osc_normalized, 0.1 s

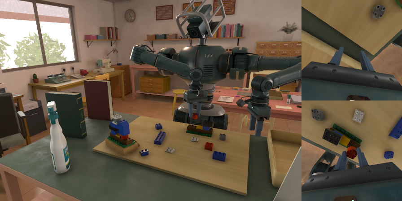R 309 45 108, 0 -1 -100, 70 -72 0, 31. L 341 322 86, 0 0 -100, -93 -37 0, 50. Base. Camera 1236 281 474, -85 -44 -29, -46 89 -3

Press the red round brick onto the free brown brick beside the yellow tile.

[0.000, 0.000, 0.000, 0.000, 0.000, 0.000, 0.99, 0.000, 0.003, -0.001, 0.000, 0.000, 0.000, 0.10, 0.000, 0.000, 0.000]
